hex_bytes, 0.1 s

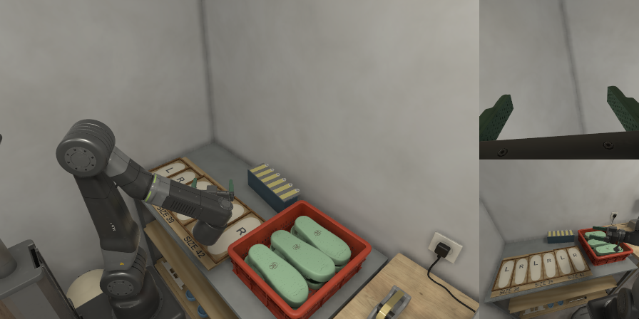R -113 660 833, -3 7 100, -99 -10 -2, 110. Base. Camera 1034, -2 56 83, 100 3 0

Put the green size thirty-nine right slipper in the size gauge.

8237DA7EB7BB84F781000800800800
